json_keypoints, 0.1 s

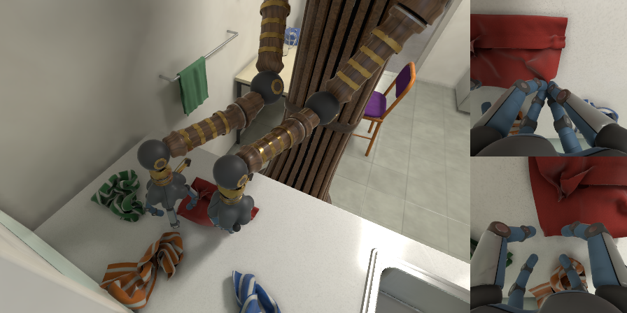R 737 -167 960, 0 0 -100, 60 80 0, 76, tips 0 -48 178, 48 0 179, 0 48 179, -48 0 179. L 673 35 983, 0 0 -100, -80 60 0, 0, tips 0 8 183, 15 -2 179, 3 -10 181, -8 -3 183. Camera 936 250 1701, -53 -40 -75, -61 79 0
{"right": {"points": [736.9, -167.8, 1080.1, 707.5, -205.6, 960.0, 765.7, -129.0, 960.2], "thumb": [0.0, -47.9, 178.5], "index": [48.1, 0.0, 178.8], "middle": [-0.4, 47.8, 178.9], "ring": [-47.6, -0.4, 178.7]}, "left": {"points": [673.2, 34.8, 1103.5, 665.3, 41.2, 983.5, 681.2, 29.1, 983.5], "thumb": [0.0, 8.4, 182.9], "index": [14.6, -2.0, 179.3], "middle": [3.4, -9.9, 180.9], "ring": [-8.0, -2.6, 182.9]}}

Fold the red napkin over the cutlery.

{"right": {"points": [739.7, -165.5, 1076.1, 710.4, -203.3, 956.1, 768.4, -126.8, 956.2], "thumb": [0.0, -48.6, 178.2], "index": [48.8, 0.3, 178.9], "middle": [-0.4, 47.7, 178.9], "ring": [-47.5, -0.4, 178.8]}, "left": {"points": [673.5, 34.8, 1103.4, 665.5, 41.1, 983.4, 681.4, 29.0, 983.3], "thumb": [0.0, -15.9, 169.3], "index": [-9.0, 0.4, 164.5], "middle": [0.4, 18.0, 162.9], "ring": [22.3, -0.1, 165.0]}}
